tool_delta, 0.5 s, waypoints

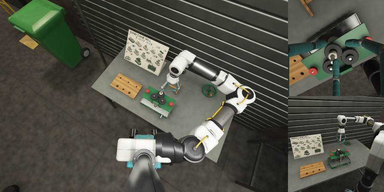R 183 879 403, 0 100 0, -6 0 -100, 44, tips 0 -28 199, 25 14 199, -25 14 199. Base. Camera 1145, 0 93 36, 100 0 0

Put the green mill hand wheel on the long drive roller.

R696450560500500499500t500500500i500500500m500500500 B500500500
